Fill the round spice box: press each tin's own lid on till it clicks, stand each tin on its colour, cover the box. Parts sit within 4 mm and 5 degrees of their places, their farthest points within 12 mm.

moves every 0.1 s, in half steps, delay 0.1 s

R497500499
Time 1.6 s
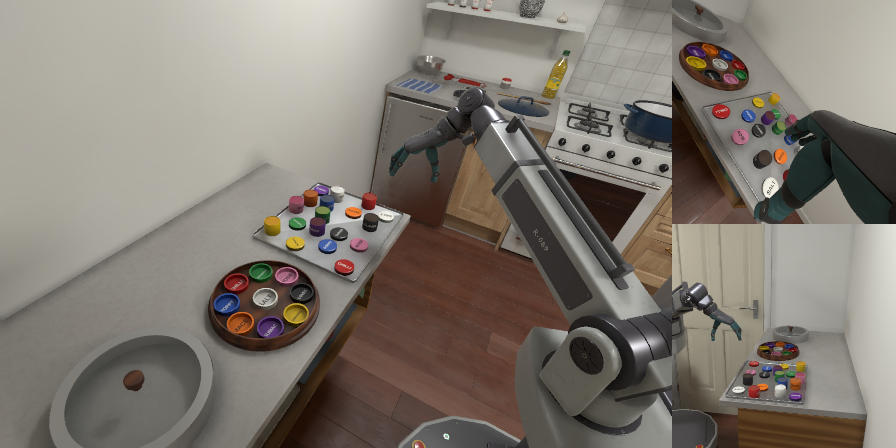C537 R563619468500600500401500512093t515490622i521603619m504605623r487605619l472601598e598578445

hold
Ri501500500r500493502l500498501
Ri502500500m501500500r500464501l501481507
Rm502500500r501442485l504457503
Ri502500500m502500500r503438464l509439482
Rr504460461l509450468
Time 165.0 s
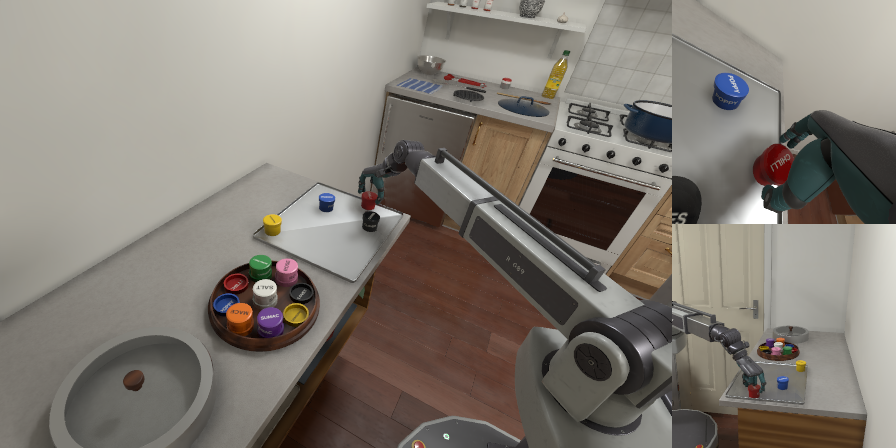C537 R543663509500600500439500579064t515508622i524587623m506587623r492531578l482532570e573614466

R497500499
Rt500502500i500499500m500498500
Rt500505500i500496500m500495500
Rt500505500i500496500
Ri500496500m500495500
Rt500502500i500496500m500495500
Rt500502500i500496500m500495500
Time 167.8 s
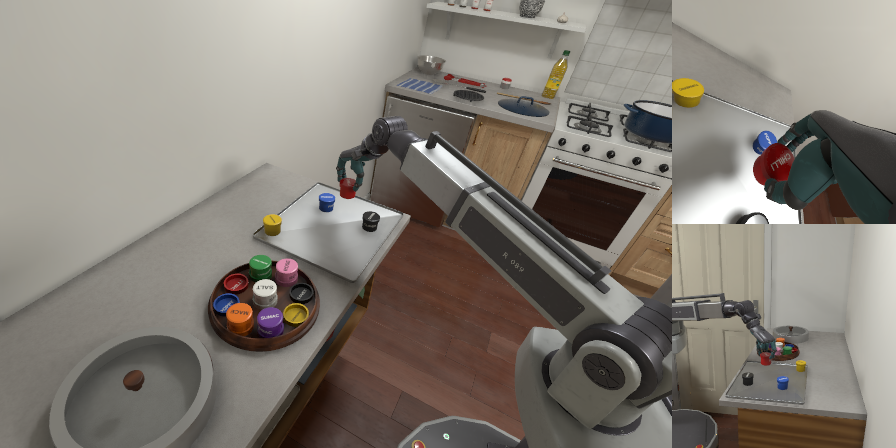C537 R518638480501600500439500579047t515515622i524578623m506577623r492528565l483531556e551593439

R424500414
R424500414r500501498
R424500414
R424500414
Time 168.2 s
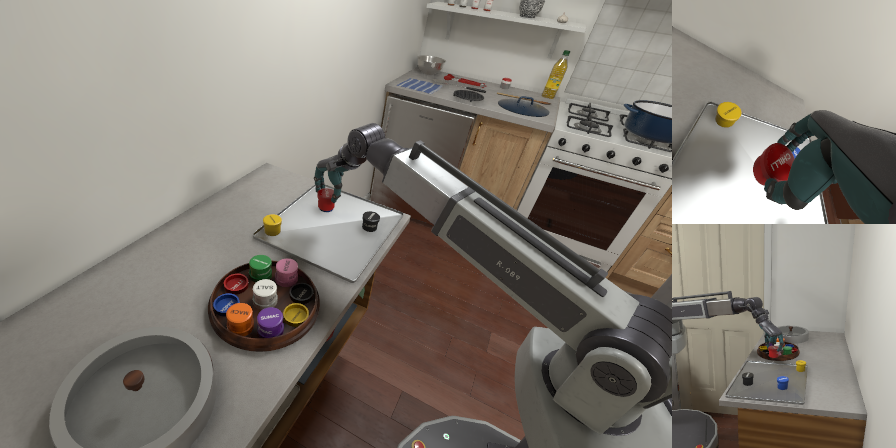C537 R502638462501600501439500579047t515515622i524578623m506577623r492528564l483531556e538593423

R424500414
R424500414
R425500416
R425500416
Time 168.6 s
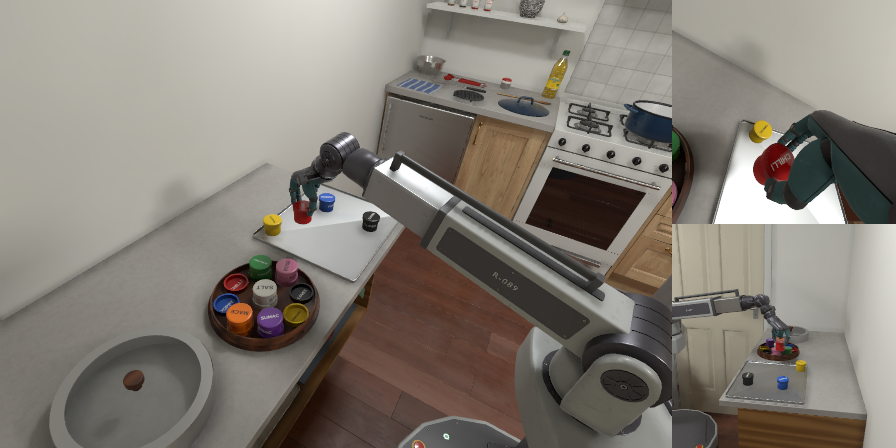C537 R487638444501600501439500579047t515515622i524578623m506577623r492529564l483531556e525593408

R425502416
R424504414
R425506416
R425512416
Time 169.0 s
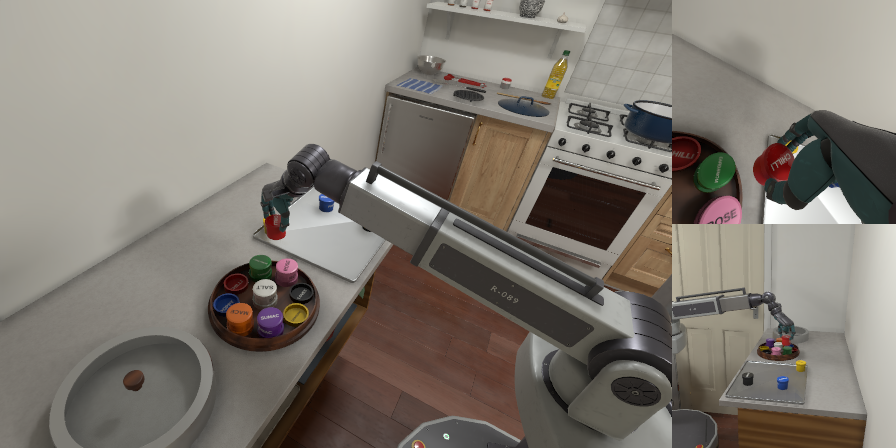C537 R471639426501600501439500579047t515515622i524578623m506577623r492529564l483531556e512593394

R427524420
R433536423
R449548442
R464556462
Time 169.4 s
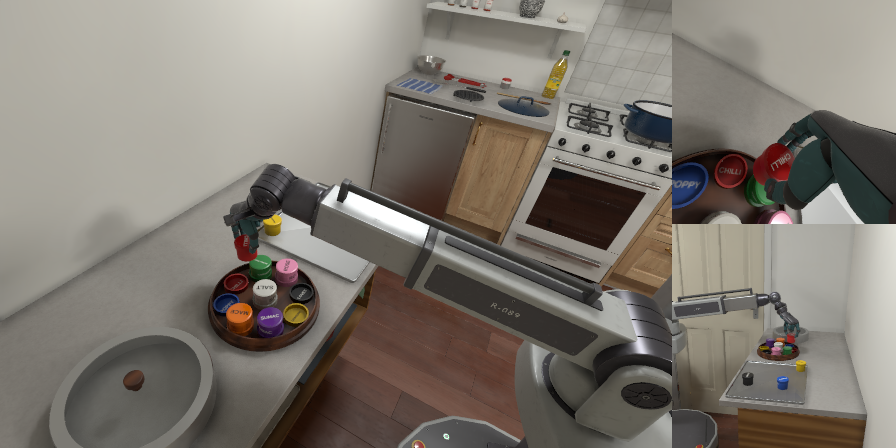C537 R457644410501600501439500579047t515515622i524578623m506577623r492529564l483531556e500599381

R482550480
R494534492
R500518500
R499508503
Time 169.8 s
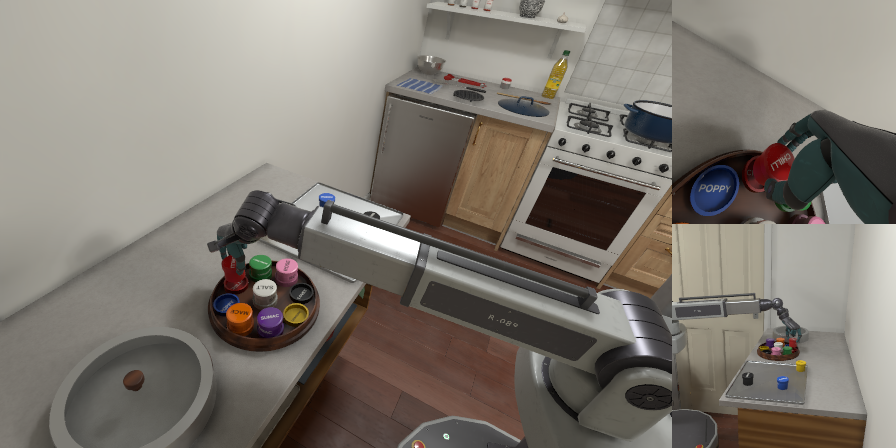C537 R454653406500600500439500579047t515515622i524578623m506577623r492529564l483531556e498606379

hold
hold
R500500500
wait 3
R501500502
hold
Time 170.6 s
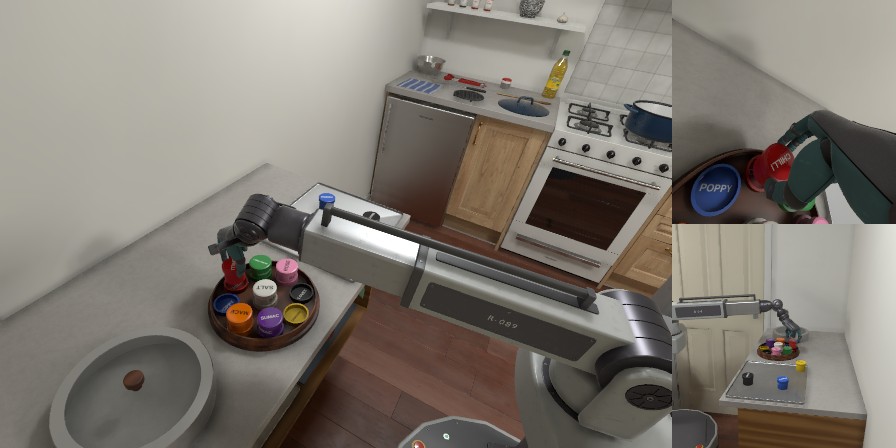C537 R454654406500600500439500579047t515515622i524578623m506577623r492529564l483531556e498606379

R501500502
hold
hold
R500508500
R500516500
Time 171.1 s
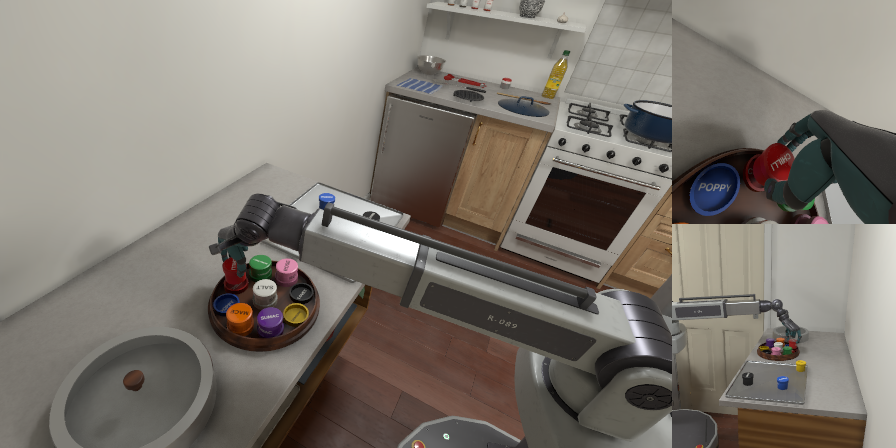C537 R454655406500600500439500579047t515515622i524578623m506577623r492529564l483531556e498607379

R498522501
R498524501
R498524501
R500520500
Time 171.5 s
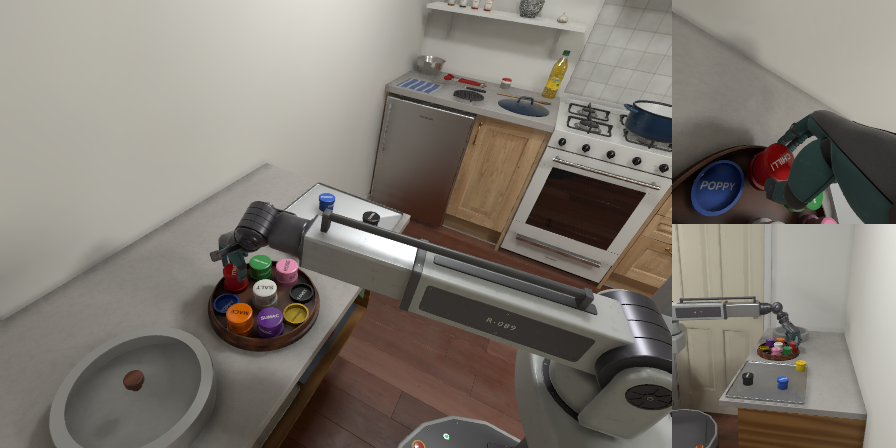C537 R454660406500600500439500579047t515515622i524578623m506577623r492529564l483531556e498611379

R500512500
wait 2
Rt501512498i499493499m500493498
Rt500501500i500501500m500501500r500500499
Rt500499500r500500499
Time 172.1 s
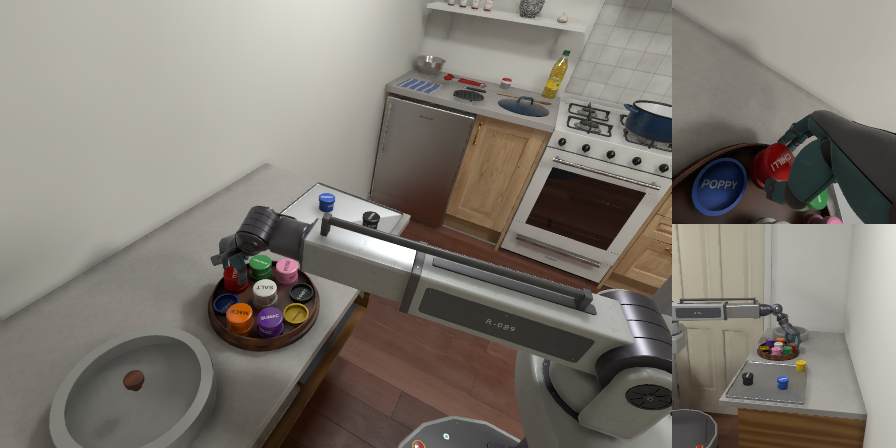C537 R454661406500600500439500579048t515515622i524578623m506578623r492529564l483531556e498612379

Ri500501500r499500500
Rt500499500m500501500r499500500
Ri500501500r500500499
Rt500495500i500505500m500505500r500500501l500500501
Rt500492499i500508500m500508500r500501505l500500502
Rt500494500m500507500r499501506l499500507
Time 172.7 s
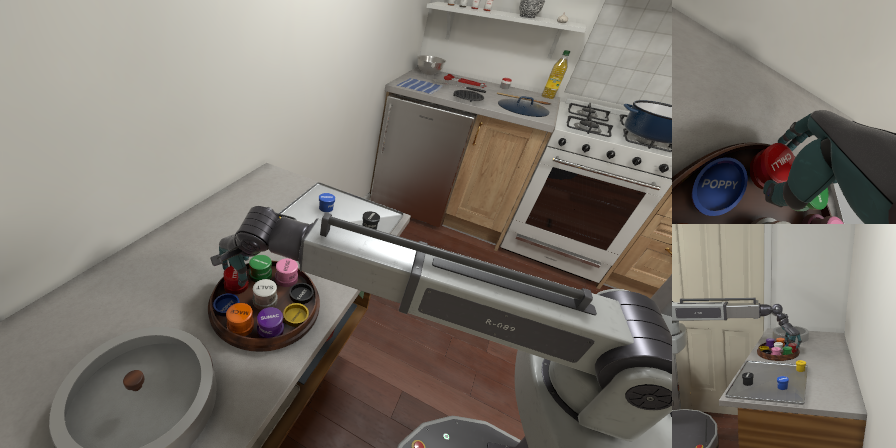C537 R454661406500600500439500579056t515511622i524582623m506582623r492528565l483531556e498612379

Rt500498500l499501511
R499490503t500501500i499501500m500501500r499502508l499501509
R500472504r500502507l500501503
R504456518t500501500r500501504l501500505
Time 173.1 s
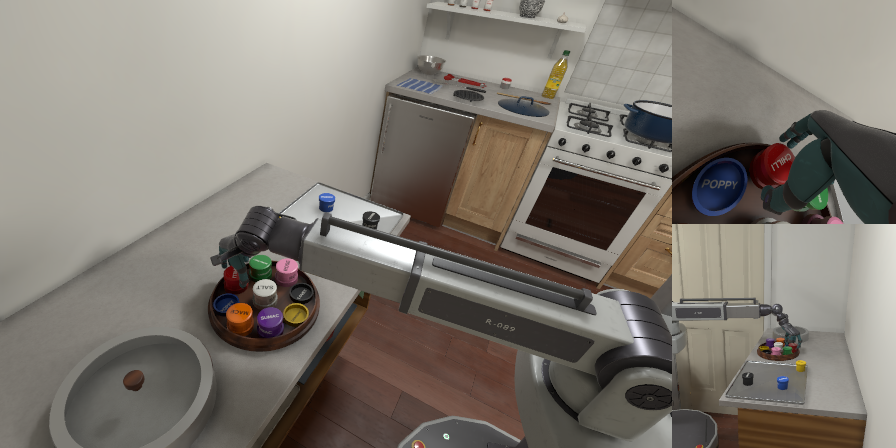C537 R454660406500600500439500579065t515507622i524588623m506587623r491530574l482532566e498610380

R510448540r500501503l500501504
R514452567
R520462590l500501502
R524476602
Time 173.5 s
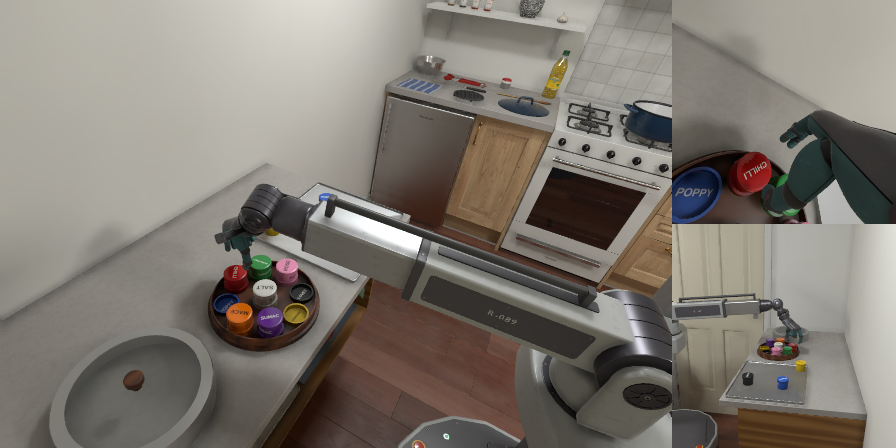C537 R456650416500600500439500579064t515508622i523588623m506587623r491532578l482532570e500602390

R524488608
R524496608
R525500610
R524506608
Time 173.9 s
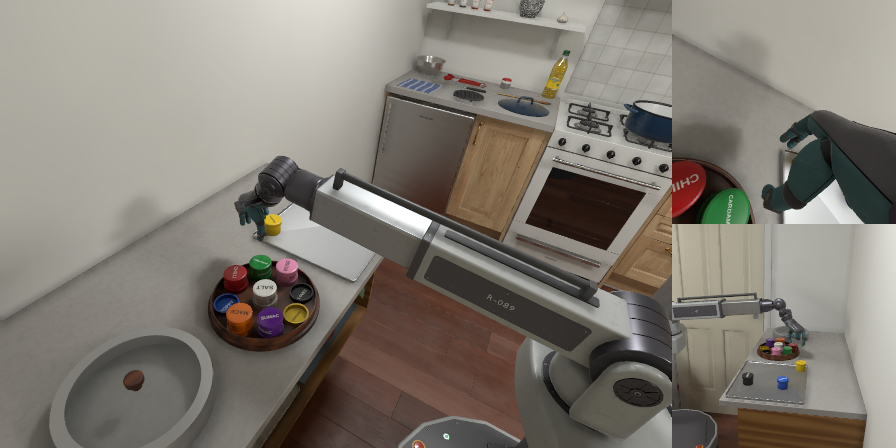C537 R461647438500600500439500579064t515508622i523588623m506587623r491532579l482532570e504600410

R524514606
R524524597
R519536582
R513540556
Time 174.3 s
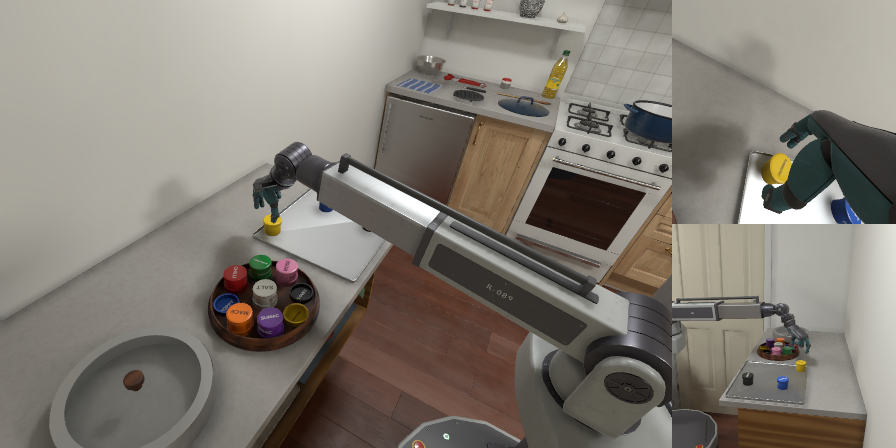C537 R466651460500600500439500579064t515508622i523588623m506587623r491532579l482532570e507604428

R507534528
R502522510
R498512501
hold
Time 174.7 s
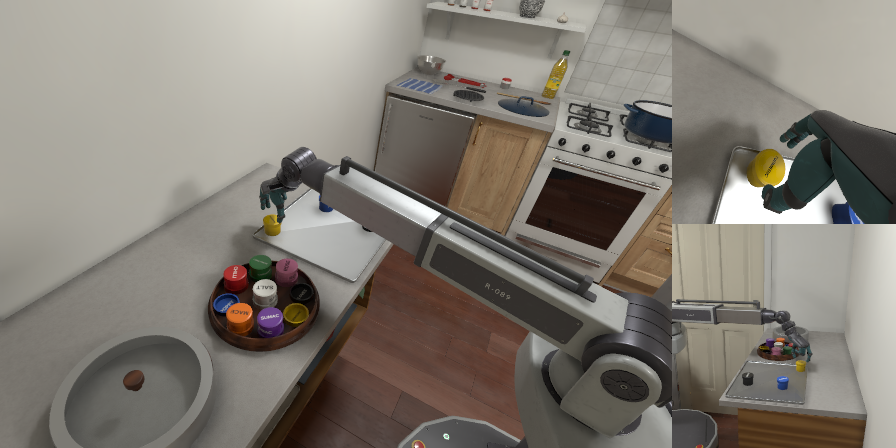C537 R468657465500600500439500579064t515508622i523588623m506587623r491532579l482532570e508609431

R499502498
hold
hold
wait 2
R498514501
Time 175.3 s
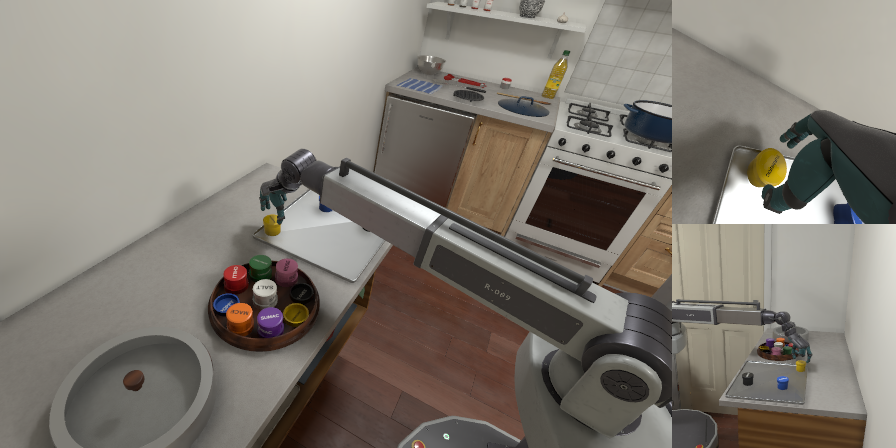C537 R468658465500600500439500579064t515508622i523588623m506587623r491532579l482532570e508609431

R498526501
R499528498
R499522498
hold
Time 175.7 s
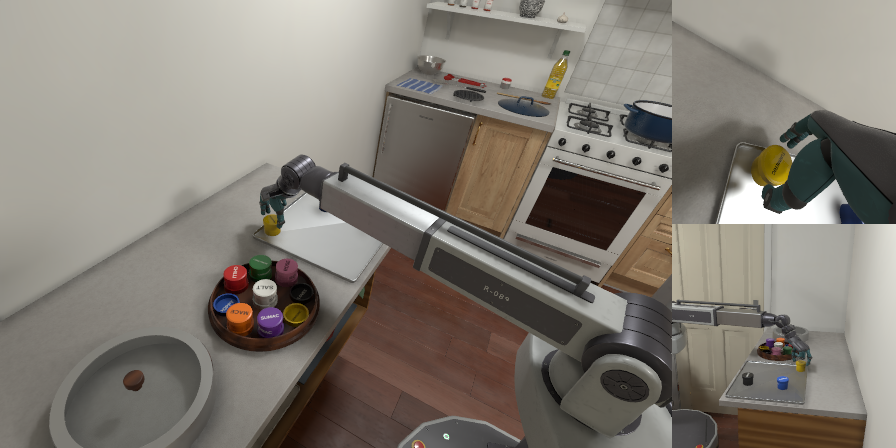C537 R468663465500600500439500579064t515508622i523588623m506587623r491532579l482532570e508614431

hold
R500500500
hold
Rt500502500i500499500m500498500
Rt500505500i500495500m500495500
hold
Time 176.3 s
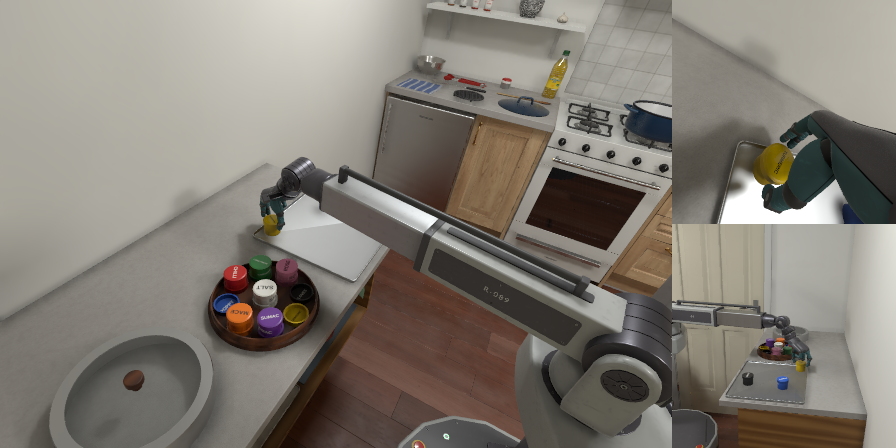C537 R468663465500600500439500579061t515510622i523586623m506585623r491532579l482532570e508614431

Ri500496500m500495500
Rt500502500i500496500m500495500
Ri500496500m500495500
Rt500502500i500496500m500495500
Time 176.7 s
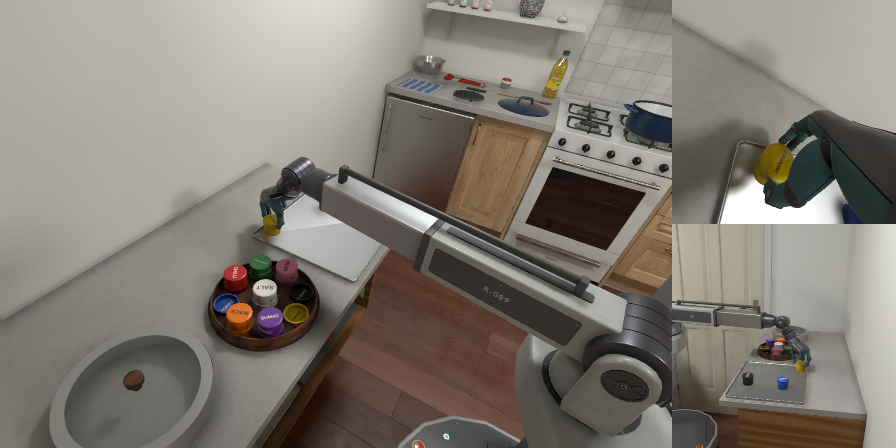C537 R468663465500600500439500579052t515513622i523580623m506579623r491532579l482532570e508614431

Rt500503500i500496500m500495500
Rt500499500i500496500m500500499
Rt500504499i500499500m500498499
Rt501515498i500495500m500493499r500499496l501499498
Rt502524495i499491499m500488498l501499496
Rt502525494i499488499m500487497r500499496l502499496
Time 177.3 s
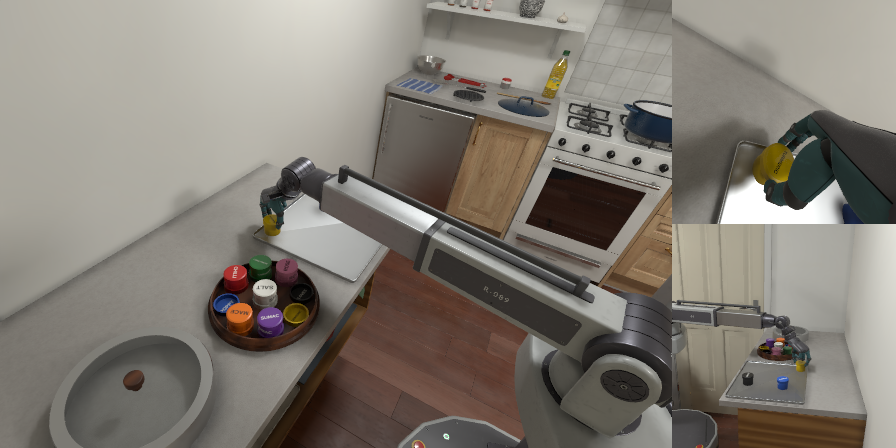C537 R468663465500600500439500579048t515515622i524578623m506577623r491531576l482532568e508614431

Rt502525494i499486498m499485496r500499496l502499496
R497498499r500499496l501500496
R499480498r500499496l501499496
R501460493m500486496r500499496l501499496
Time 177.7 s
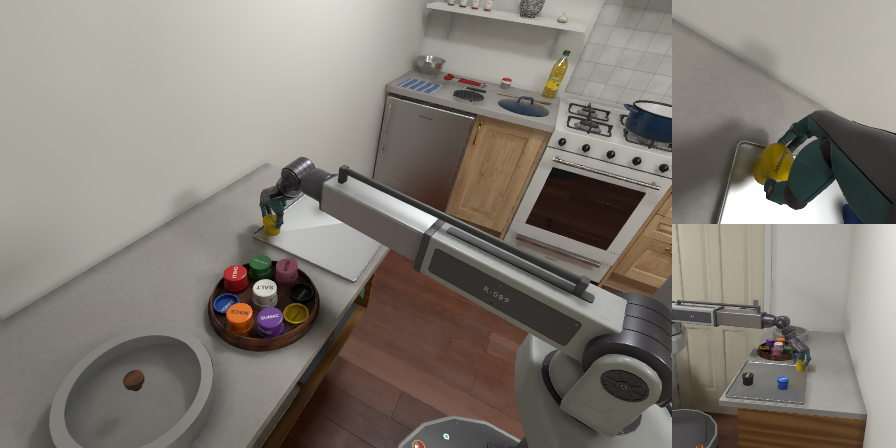C537 R468662465500600500439500579047t515515622i524577623m506576623r492530572l483531563e508613431

R508440474500504500500t501526493r500499496l501500496
R513432452500506500500
R520438426500510500500r500499496l500500498
R528452409500512500500r500499496l500500498
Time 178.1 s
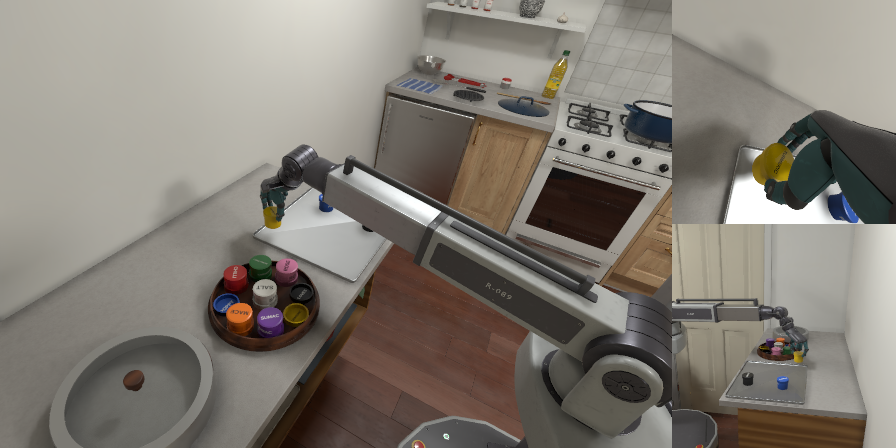C537 R470649456500600500442500582047t515515622i524577623m506576623r492529569l484531559e510602421

R530470400500512500500
R530482395499512498500r500500496
R532492394499512498500
R532498394499514498500
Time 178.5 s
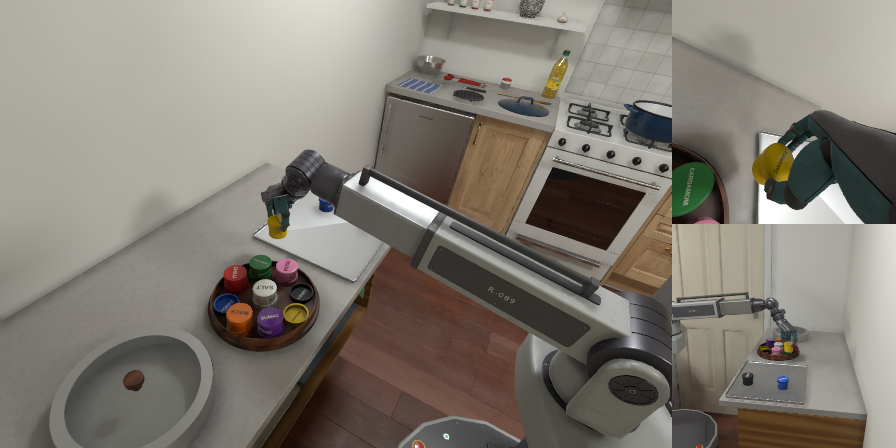C537 R477644435500600501450499586047t515515622i524577623m506576623r492528565l483531557e516598400

R532500394499514498500
R531502392499514498500
R531504392500512500500
R532506394499512498500
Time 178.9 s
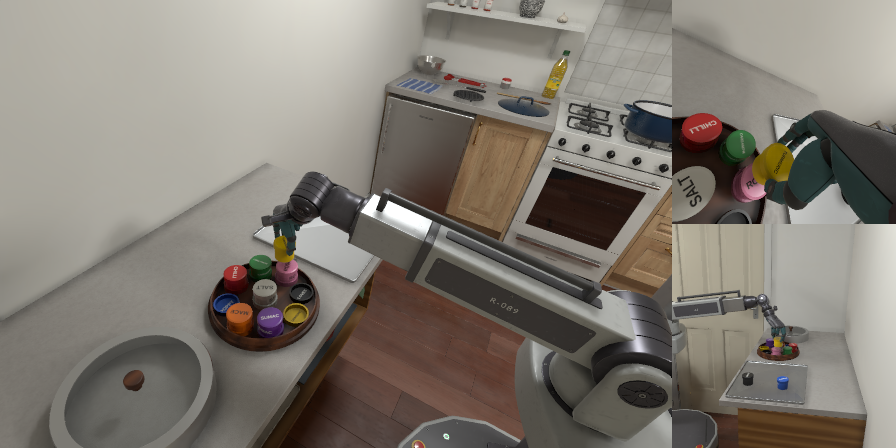C537 R484645412500600501459499591047t515515622i524577623m506576623r492528565l483531556e522599379

R532510394499514498500
R531516397497514499500
R527526408497512499500
R522534425499508498500
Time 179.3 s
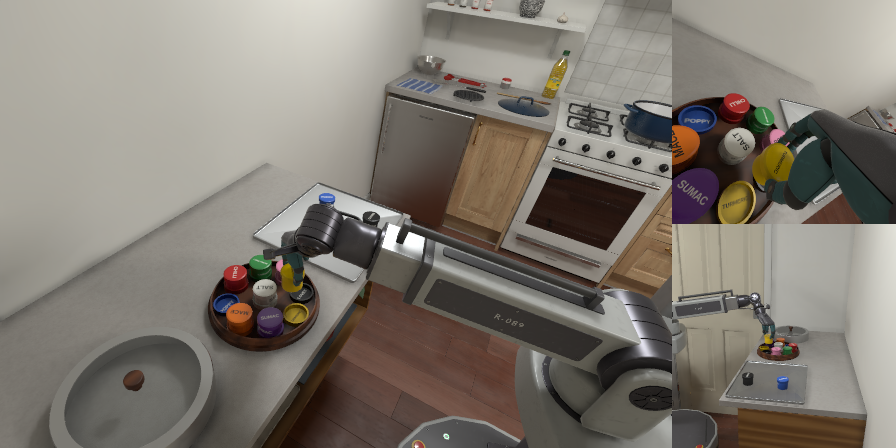C537 R491648391500600501467499595047t515515622i524577623m506576623r492528565l483531556e528602361

R512534455499506498500
R504530480
R499520498
R498510501
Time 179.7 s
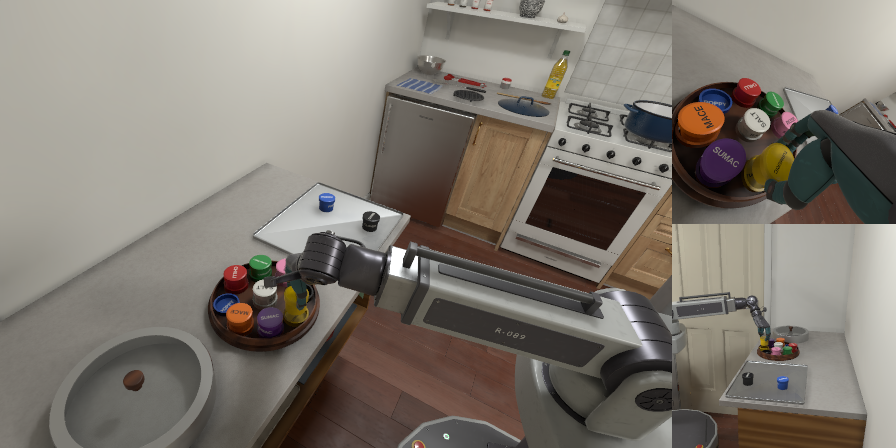C537 R493654385500600501470499595047t515515622i524577623m506576623r492528565l483531556e529607355

hold
hold
hold
R501508502
R501518502
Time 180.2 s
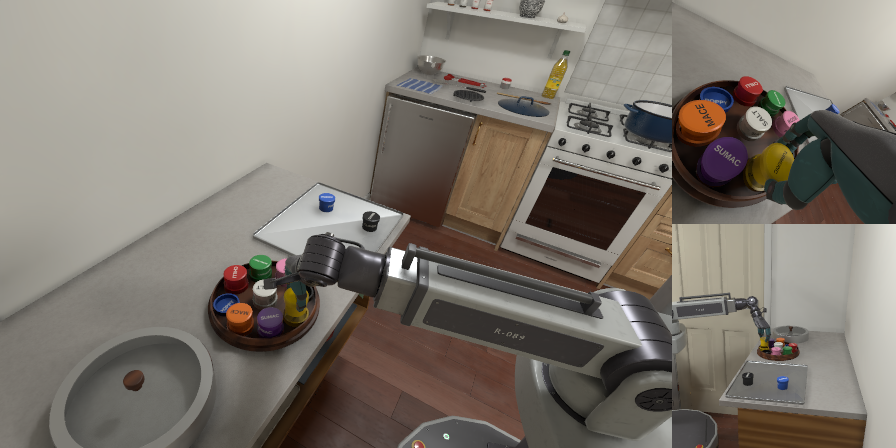C537 R493655385500600501470500595047t515515622i524577623m506576623r492528565l483531556e529607355

R501524502
R498524501
R498524501t503525494r500501497
R498522501
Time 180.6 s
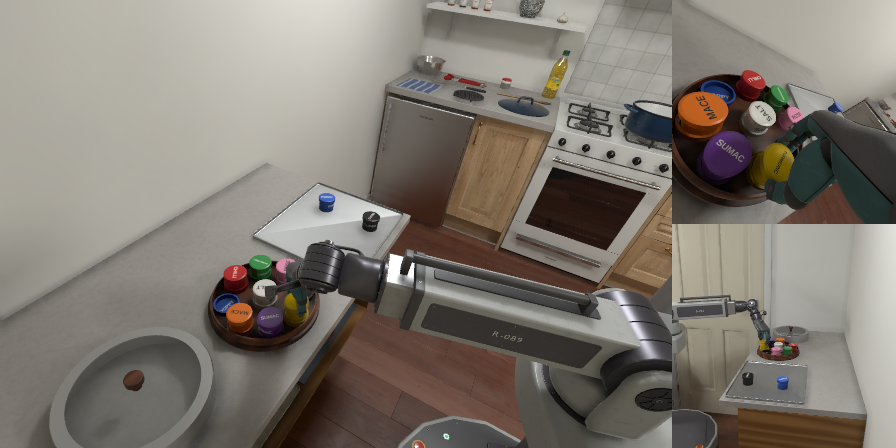C537 R493660385500600501470500595047t515515622i524577623m506576623r492529565l483531556e529611355

hold
R500504500
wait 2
Rt501520496i498490499m500490497r500500499
Rt500507499i499497500m500497499l500500501
Rt500499500i500501500m500501500r499500500l500500499
Rr499500500l501500500
Rt500499500r500500499l501500500
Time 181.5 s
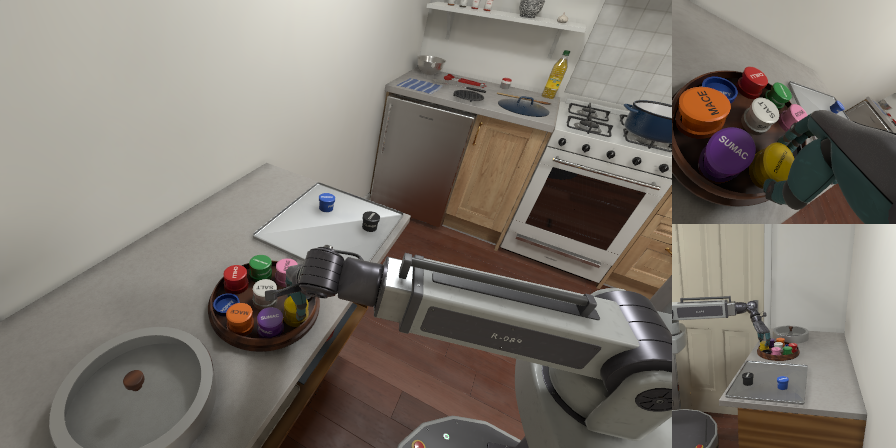C537 R493661385500600501470499595050t516513622i524579623m506578623r492529564l483531556e530612355

R499502503t500499500i500501500m500501500r501500500
Rt500497500i500503500m500503500
Rt500494500i500507500m500508500r500500503l500500505
Rt499493499i500507500m500508500r499501506
Rt499497500l499501510
Rr499500503l499501506
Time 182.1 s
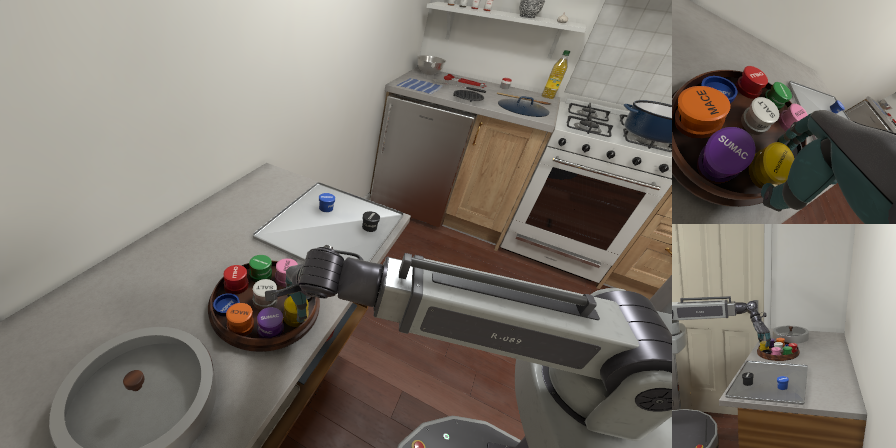C537 R493661385500600501470500595064t515507622i524586623m506586623r492529569l483530560e530613356

Rr499501503
R498498501t500501500r499501503l500501502
R498482501r500501503l500501502
R500466504r500501503l500501502
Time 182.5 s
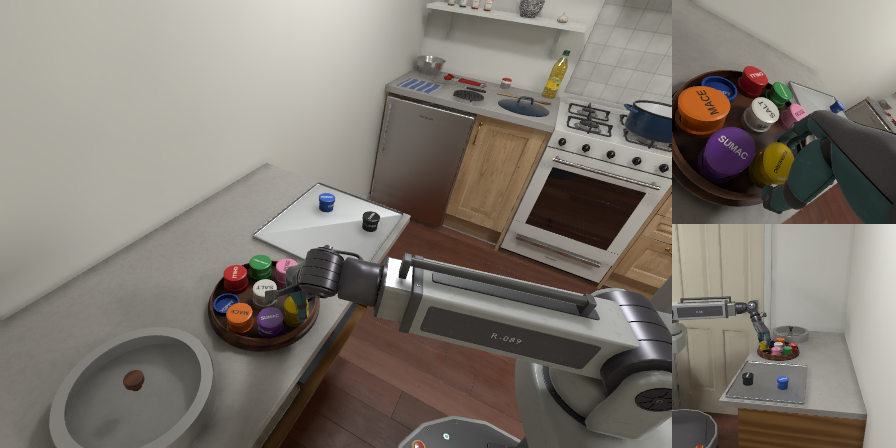C537 R493661385500600501470500595065t515507622i524587623m506587623r491531573l482531565e530611356

R511468524500498500500r500501503l500501502
R524480546500496500500r500500503l501501505
R538490575500494500500
R544496594500492500500
